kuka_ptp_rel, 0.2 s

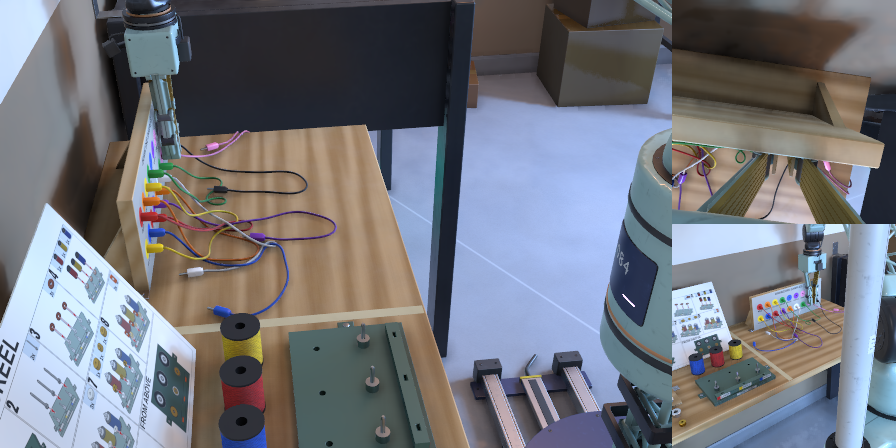R joints 28 57 77 0 46 -29, 858 -433 76, -1 0 -100, 3 -100 0, 11. Torso joints 160. Base. Camera 649 902 766, -6 -83 -56, -100 9 -2

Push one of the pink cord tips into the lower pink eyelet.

PTP_REL {A1 -0.01, A2 -0.21, A3 0.48, A4 -0.18, A5 -0.20, A6 0.14}
GRIP(0.1)
